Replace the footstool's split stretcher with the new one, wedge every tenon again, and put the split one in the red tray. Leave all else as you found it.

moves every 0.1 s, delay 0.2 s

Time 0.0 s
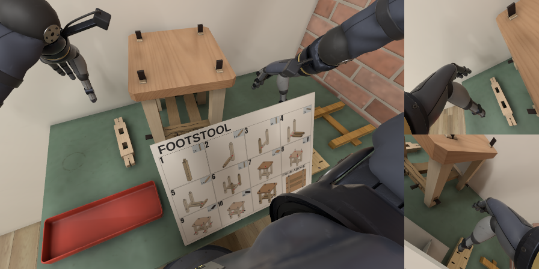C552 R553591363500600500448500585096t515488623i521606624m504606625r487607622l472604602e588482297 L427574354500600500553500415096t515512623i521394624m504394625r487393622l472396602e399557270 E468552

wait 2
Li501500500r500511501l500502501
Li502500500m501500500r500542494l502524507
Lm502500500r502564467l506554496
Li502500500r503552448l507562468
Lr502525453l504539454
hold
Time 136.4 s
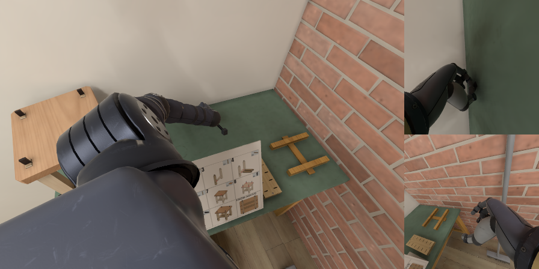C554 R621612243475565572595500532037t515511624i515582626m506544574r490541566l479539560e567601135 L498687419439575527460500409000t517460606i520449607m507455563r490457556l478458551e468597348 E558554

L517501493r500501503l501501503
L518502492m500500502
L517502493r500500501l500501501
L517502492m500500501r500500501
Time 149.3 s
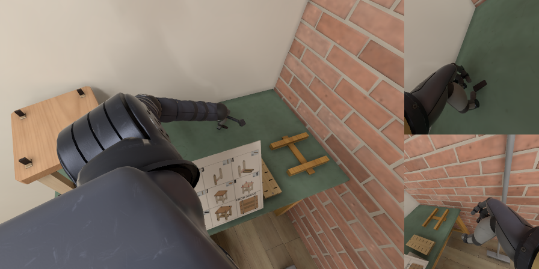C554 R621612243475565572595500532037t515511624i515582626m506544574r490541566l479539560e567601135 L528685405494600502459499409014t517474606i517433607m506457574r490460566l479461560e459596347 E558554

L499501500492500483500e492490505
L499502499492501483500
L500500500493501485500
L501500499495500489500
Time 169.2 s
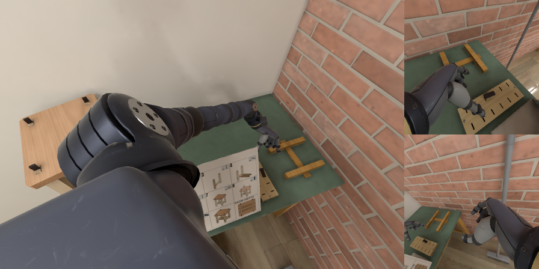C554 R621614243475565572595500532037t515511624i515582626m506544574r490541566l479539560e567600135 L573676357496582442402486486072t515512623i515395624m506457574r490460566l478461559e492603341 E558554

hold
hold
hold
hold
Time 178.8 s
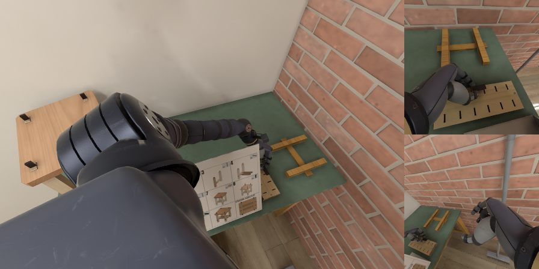C554 R621612243475565572595500532037t515511624i515582626m506544574r490541566l479539560e567601135 L571686347508579439413476458004t516468624i516441625m506456571r490460562l479461556e480611336 E558554

L499490500r500499499
L500493500i500501500
L500497500
Lt499498501i500501501m500501506r500501505l500501505
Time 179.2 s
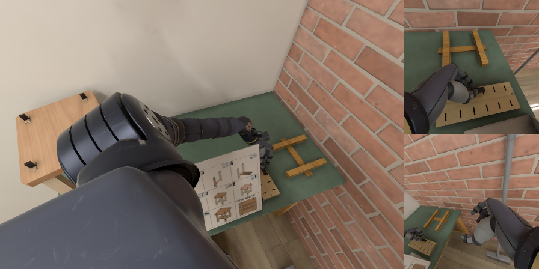C554 R621612243475565572595500532037t515511624i515582626m506544574r490541566l479539560e567601135 L571683347508579439413476458000t516462623i516445624m506456568r490459561l478460555e478610337 E558554

hold
Lt499497501i500502501m500500505
Lt500499500i500501501
L501499499504503502500t500512500i499488500
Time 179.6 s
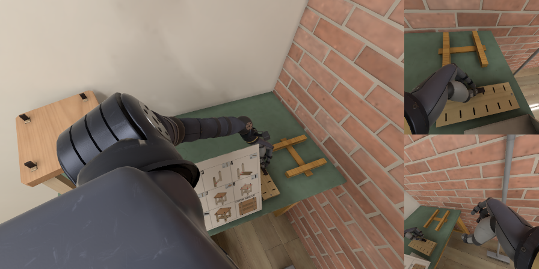C554 R621612243475565572595500532037t515511624i515582626m506544574r490541566l479539560e567601135 L571682347508579439413476458000t515461625i516446625m506457574r490460565l478461560e478609337 E558554

L502498497509507504500t500516500i498482500
L502497496511509505500i499484500
L501498496511509505500i499493500
L501500497507506503500
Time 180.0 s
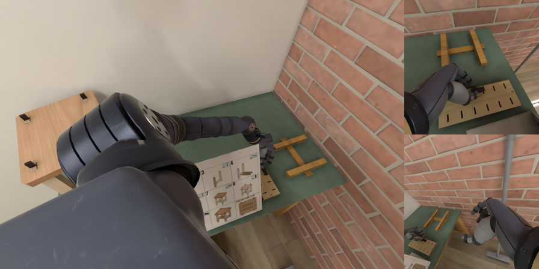C554 R621612243475565572595500532037t515511624i515582626m506544574r490541566l479539560e567601135 L571682346501584445411476462012t515472625i515434626m506456574r490460566l478461560e478609338 E558554

L501502499
hold
hold
L500500499501500500500
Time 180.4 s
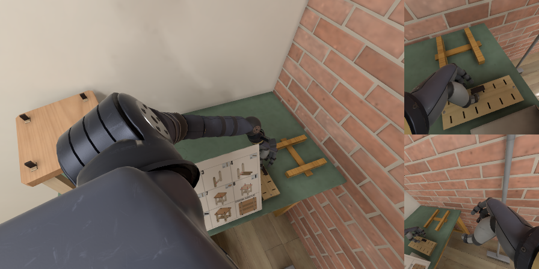C554 R621612243475565572595500532037t515511624i515582626m506544574r490541566l479539560e567601135 L571683345494588452409476466018t515476625i515430626m506456574r490460566l478461560e480607339 E558554

hold
hold
L500502501
L500504501
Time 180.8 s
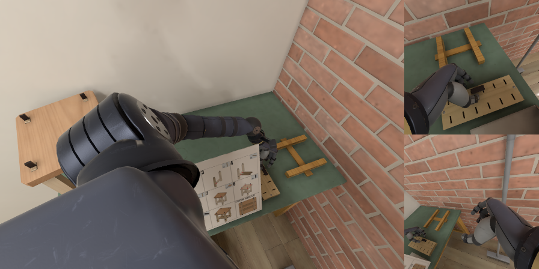C554 R621612243475565572595500532037t515511624i515582626m506544574r490541566l479539560e567601135 L571683345494588453409476466018t515476625i515430626m506456574r490460566l478461560e480608339 E558554

L500505500
L500505500
L499505500
L500505500
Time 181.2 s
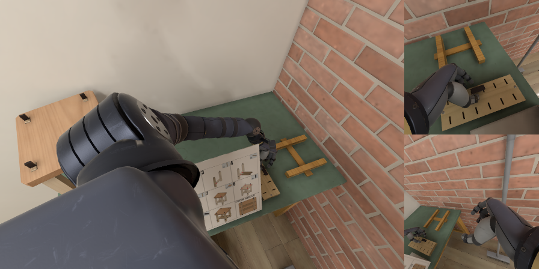C554 R621612243475565572595500532037t515511624i515582626m506544574r490541566l479539560e567601135 L571684345494588453409476466018t515476625i515430626m506456574r490460566l478461560e480608339 E558554

hold
hold
hold
Lt500494500i500506500
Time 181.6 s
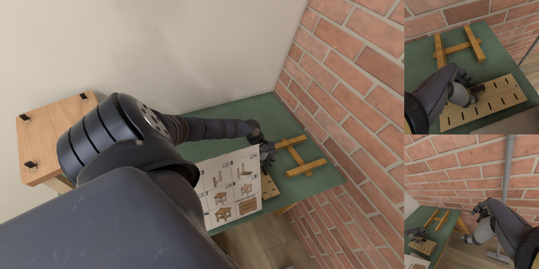C554 R621612243475565572595500532037t515511624i515582626m506544574r490541566l479539560e567601135 L571686345495588453409476466018t515476625i515430626m506456574r490460566l478461560e481609338 E558554

Li500507500
Lt500494500i500507500
Lt500495500i501508500
Lt500495500i501507500
Lt500495500i501508500
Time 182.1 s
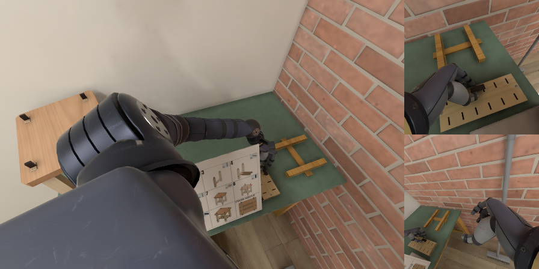C554 R621612243475565572595500532037t515511624i515582626m506544574r490541566l479539560e567601135 L571686345494588453409476466009t515470625i515437626m506456574r490460566l478461560e481609338 E558554

Lt500499500i500504499
Lt500495498i501508497m500500499r500500499l501500499
Lm500500497r500500497l501500497
hold
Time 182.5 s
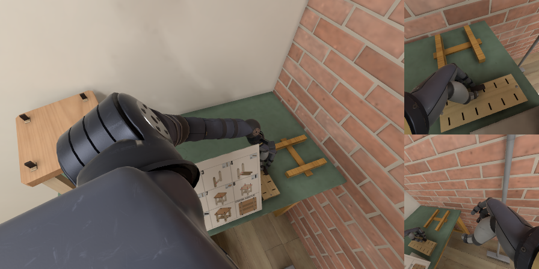C554 R621612243475565572595500532037t515511624i515582626m506544574r490541566l479539560e567601135 L571686346495588453409476466005t515468625i515441627m506456574r490460566l478461560e481608338 E558554

Lm500500497r500500497
Li501505499m500500497r500499498l500499498
Lm500500497
hold
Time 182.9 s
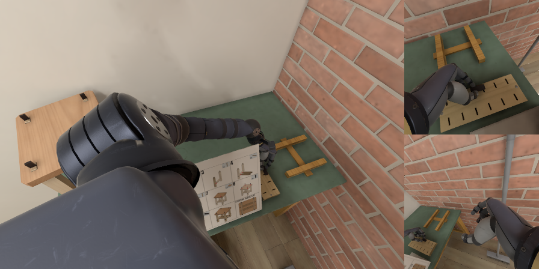C554 R621612243475565572595500532037t515511624i515582626m506544574r490541566l479539560e567601135 L571686346495588453409476466003t515467624i516443626m506456571r490460562l479461557e481608338 E558554

hold
L497502504
L495502509
L494502512i500505498r500500499l500500499
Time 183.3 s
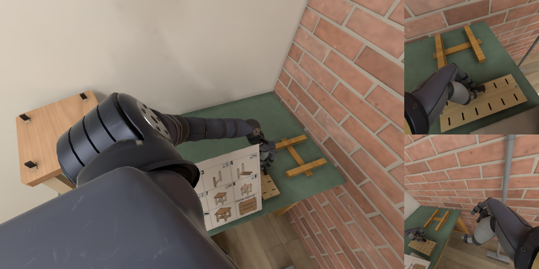C554 R621612243475565572595500532037t515511624i515582626m506544574r490541566l479539560e567601135 L571685346495588453409476466001t516466624i516444626m506456569r490459561l479460556e481608338 E558554

L494502512
L494502513
L494502513
L494502513500500501500
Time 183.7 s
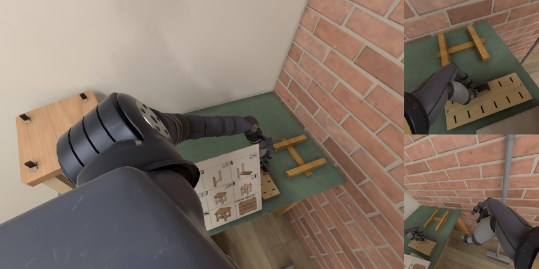C554 R621612244475565572595500532037t515511624i515582626m506544574r490541566l479539560e567601135 L570685350495588453409476466000t516464623i516445625m506456569r490459561l479460555e481608339 E558554

L494502512t500499500
L495502508
hold
hold
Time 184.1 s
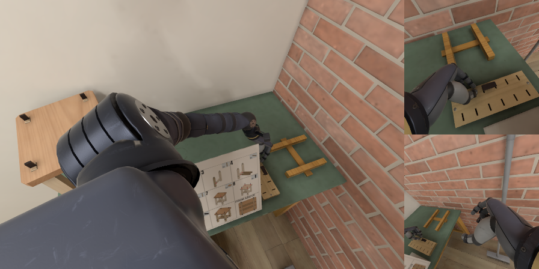C554 R621612244475565572595500532037t515511624i515582626m506544574r490541566l479539560e567601135 L568686354494588453409476466000t515463623i516446625m506456569r490459561l478460555e482607340 E558554

hold
L500500500500500500500
hold
hold
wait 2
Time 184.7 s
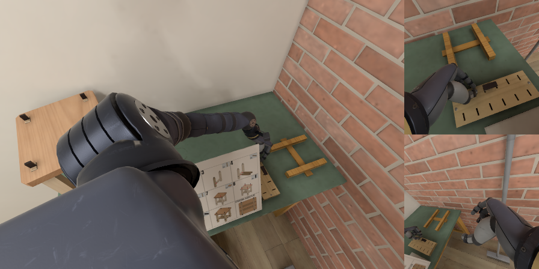C554 R621612243475565572595500532037t515511624i515582626m506544574r490541566l479539560e567601135 L569685354495588453409476466000t515462623i516446625m506456569r490459561l478460555e482607340 E558554

hold
hold
hold
hold
hold
hold
hold
hold
L499500500
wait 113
L499498500
L499490499499501499500t500502500i500501500r500500501
L500481498498501497500t500507501i499494501m500500502r500500502l500500502
L502480496495503492500t500512501i499486501m500501504r500502503l500501504
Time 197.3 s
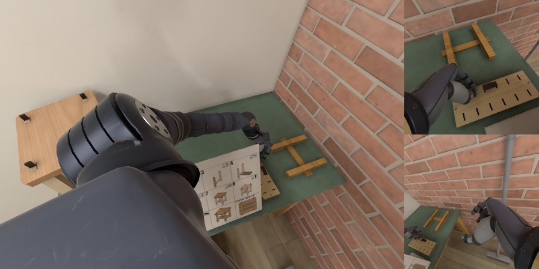C554 R621612243475565572595500532037t515511624i515582626m506544574r490541566l479539560e567601135 L568685355494588453409476466000t515462623i516446625m506456569r490459561l478460555e482607340 E558554

L503485493492505488500t500511501i499484501r500502503
L502490493491506486500i499489500m500501503r500500502
L502491493491506485500m500500502r500500502l501500501
L503490493491506485500m500499502r500499501
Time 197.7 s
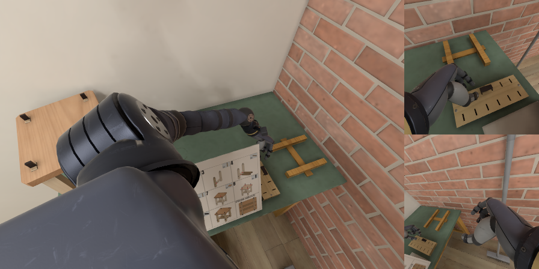C554 R621612243475565572595500532037t515511624i515582626m506544574r490541566l479539560e567601135 L569678353501585447406483472011t515472624i516436625m506457572r490461563l478461558e479607340 E558554

L503491493492506486500t500501500r500499502
L502494495495504491500
hold
hold
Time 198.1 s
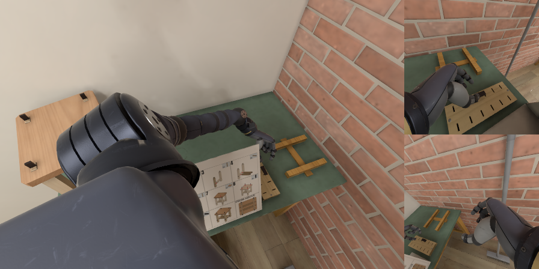C554 R621612243475565572595500532037t515511624i515582626m506544574r490541566l479539560e567601135 L571674349513576436402501481017t515475624i515430625m506457574r491460565l479461559e480610337 E558554

hold
Lt500501500i500499500
Lt500509502i500490502
Lt500522502i500479502
Lt500528500i500469498
Lt500528497i500475497
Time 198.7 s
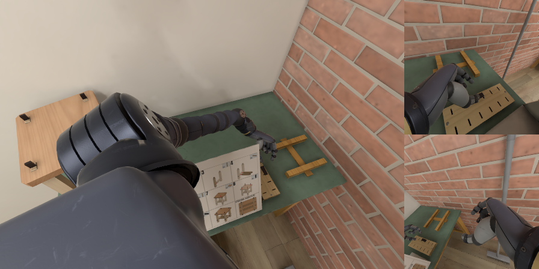C554 R621612243475565572595500532037t515511624i515582626m506544574r490541566l479539560e567601135 L571673349514574435402504482021t515477625i515428626m506456575r491460566l479461559e480610336 E558554

Li500485496
hold
hold
Li500499500
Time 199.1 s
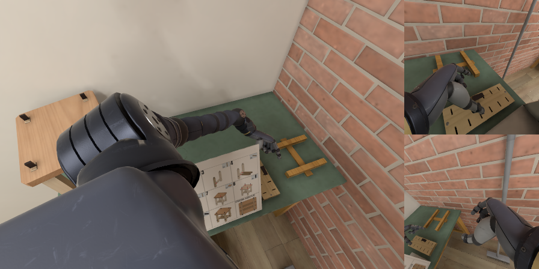C554 R621612243475565572595500532037t515511624i515582626m506544574r490541566l479539560e567601135 L571673349514574435402504482068t515509624i515397624m506456575r491460566l479461559e480610336 E558554

hold
hold
hold
R500503500e500503500 L500503500e500502501
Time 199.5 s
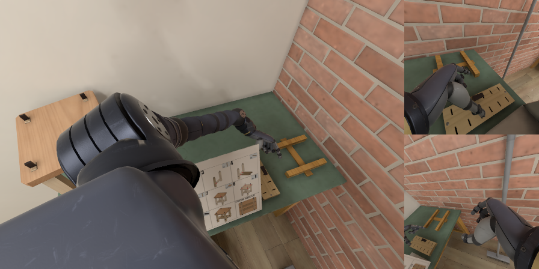C554 R621612243475565572595500532037t515511624i515582626m506544574r490541566l479539560e567601135 L571673349514574435402504482072t515512623i515394624m506456575r491460566l479461559e480610336 E558554

R500510500e500510500 L500510500e500509501
R500517500e500517500 L500516500e500517501
R500518500e500519500 L500518500e499519501
R500513500e500514500 L500513500e499514501
Le500506500
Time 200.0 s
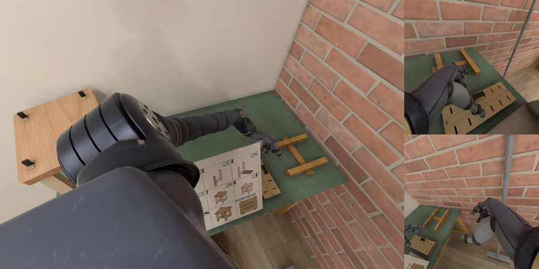C554 R621613243475565572595500532037t515511624i515582626m506544574r490541566l479539560e567601135 L571673349514574435402504483072t515512623i515394624m506456575r491460566l479461559e481610336 E558554

hold
hold
L500501500
hold
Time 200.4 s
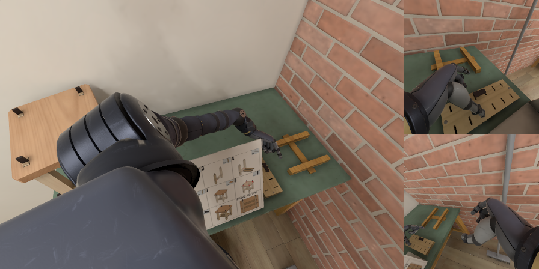C554 R621612243475565572595500532037t515511624i515582626m506544574r490541566l479539560e567601135 L571673349514574435402504483072t515512623i515394624m506456575r491460566l479461559e480610336 E558554

hold
hold
hold
hold
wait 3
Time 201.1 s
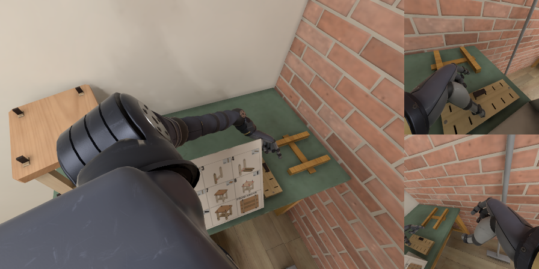C554 R621612243475565572595500532037t515511624i515582626m506544574r490541566l479539560e567601135 L571673349514574435402504482072t515512623i515394624m506456575r491460566l479461559e480610336 E558554

hold
L499502498t500494502i500512502
L499503497t500489501i500518498
L499504496i500516497
L499504496t500489499i500512488
L499504496t500491495i501511485
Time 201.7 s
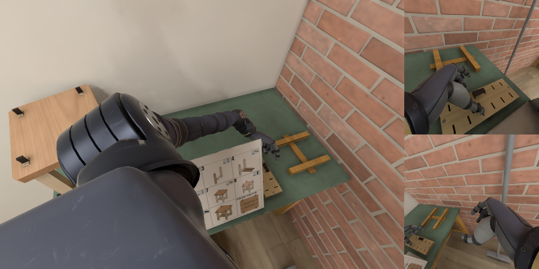C554 R621612243475565572595500532037t515511624i515582626m506544574r490541566l479539560e567601135 L571674348514574435402504482056t515504625i515410624m506456575r491460566l479461559e480610336 E558554

L499504496t500488488i501511487
L499504495t501488484i502510494
L499504495t501489487i501509499
L499504496t501488493i501505500
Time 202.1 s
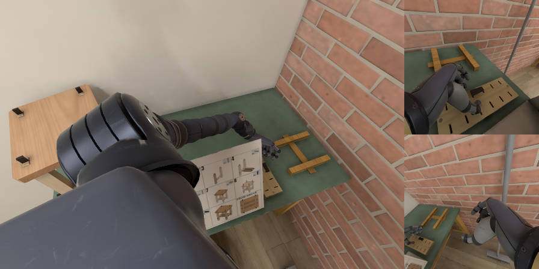C554 R621612243475565572595500532037t515511624i515582626m506544574r490541566l479539560e567601135 L570676346514574435402504482035t515490617i516424608m506456575r491460566l479461559e480611335 E558554

L499504497t501490497i501505500
L499503498t501489499i500504500
Lt500499499i501505498m500500499r500500499
Lt500503500i500502500r499500500
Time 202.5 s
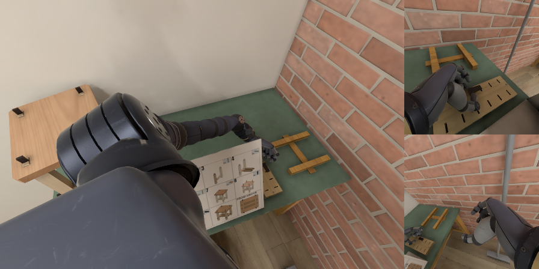C554 R621612243475565572595500532037t515511624i515582626m506544574r490541566l479539560e567601135 L570678344514574435402504483018t517477607i517432608m506456575r491460566l479461559e479612334 E558554

Lt500500499i500501500
Lt501497500m500500501
Lm500500501
Lt500498500i500503499
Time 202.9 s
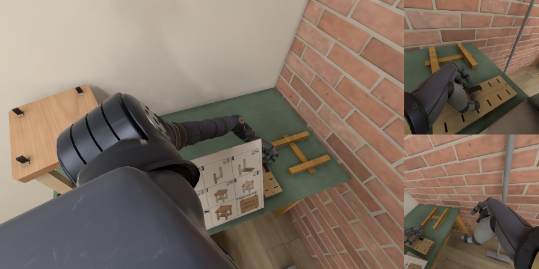C554 R621612243475565572595500532037t515511624i515582626m506544574r490541566l479539560e567601135 L570678344514574435402504482015t517475606i518435608m506456574r490460566l479461559e479612334 E558554

Lt500498500i500501500
Lt500496498i501505498m500500499r500500499l500500499
Lt500499500i500499500m499500500r501500500l500500501
Lm499500500
Lm500500501l500500501
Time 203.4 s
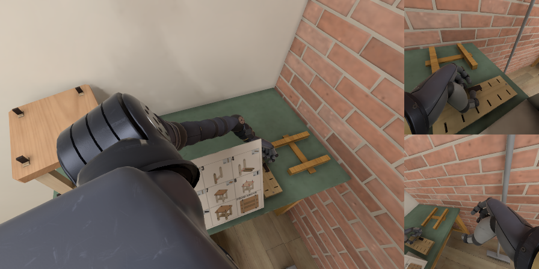C554 R621612243475565572595500532037t515511624i515582626m506544574r490541566l479539560e567601135 L570678344514574435402504482009t518470605i518438607m506456574r490460566l479461559e479612334 E558554

hold
Lr499500500
L500503499499498502500
L500506499499496503500
L500508499499495502500
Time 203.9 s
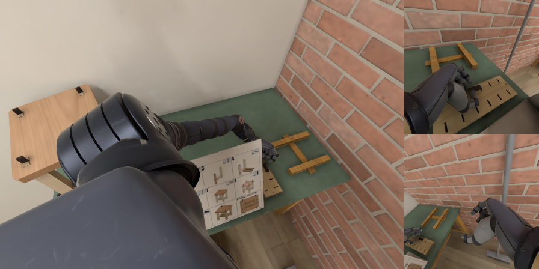C554 R621612243475565572595500532037t515511624i515582626m506544574r490541566l479539560e567601135 L570678344514574435402503481010t517471606i518435607m506457575r490460566l479461560e479612334 E558554

L500507499500496501500
L500507499500498501500
L500505499
L499505499
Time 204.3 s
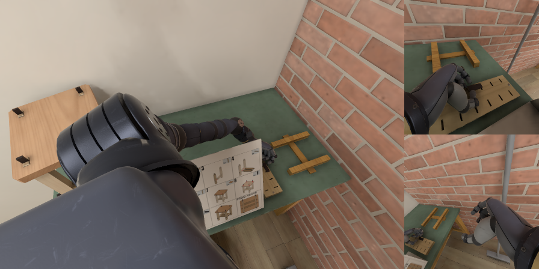C554 R621612243475565572595500532037t515511624i515582626m506544574r490541566l479539560e567601135 L570681344516574435403500476010t517471606i518435607m506457575r490460566l479461560e479613333 E558554

hold
hold
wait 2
L499502498
hold
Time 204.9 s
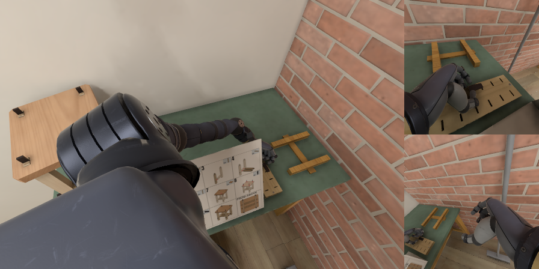C554 R621612244475565572595500532037t515511624i515582626m506544574r490541566l479539560e567601135 L570681345516575436403500476010t517471606i518435607m506457575r490460566l479461559e479613333 E558554

Ll500501501
hold
L499502499
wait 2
Lt500495500i500504500
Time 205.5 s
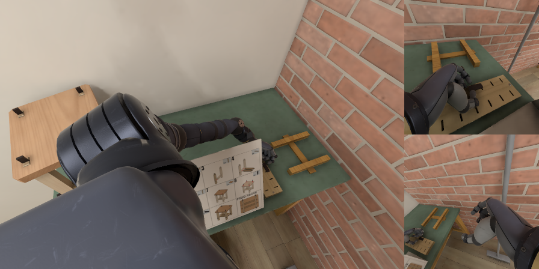C554 R621612244475565572595500532037t515511624i515582626m506544574r490541566l479539560e567601135 L570681345516575436403500476010t517471606i518435607m506457575r490460566l479461560e479613333 E558554

L499501498l500499500
Li500505500
Li501505500
Lt500499500i501505500
Lt500503500i500501500
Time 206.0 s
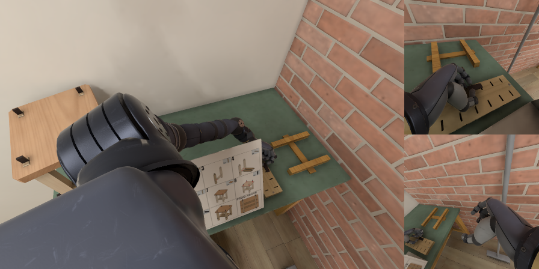C554 R621612243475565572595500532037t515511624i515582626m506544574r490541566l479539560e567601135 L570681344516575435403500476004t518467606i518439608m506457575r490460566l479461560e479613333 E558554

L499502499t500499498i500502498m500500498r500500498l500500498
Lm500500497r500500497
Lt500496499i500503499m500500497l500500497
Lt500497499m500500497r500500497
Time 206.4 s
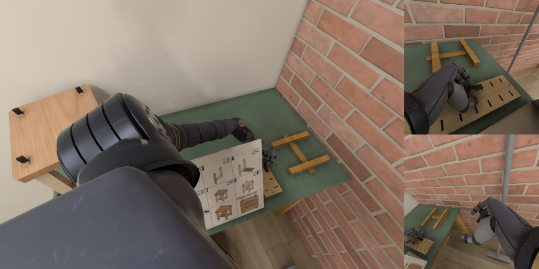C554 R621612243475565572595500532037t515511624i515582626m506544574r490541566l479539560e567601135 L570681344516575435403500476004t517468606i518441608m506457574r490460566l479460559e479613333 E558554

Lm500500497r500500497l500500498
Li501504498m500500497l500499498
L499502499m500500497r500499498l500499498
hold
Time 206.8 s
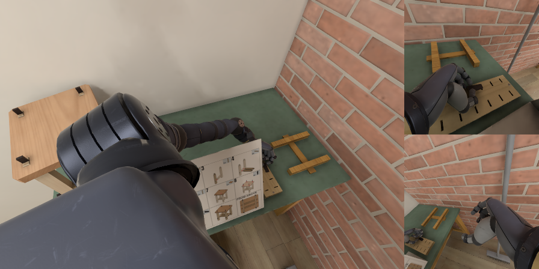C554 R621612243475565572595500532037t515511624i515582626m506544574r490541566l479539560e567601135 L570681344516574435403500476004t518467606i518441608m506456570r490460562l479460556e479613333 E558554

hold
Lm500499499r500499498l501500499
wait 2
L498501502
L497500505
L495500509
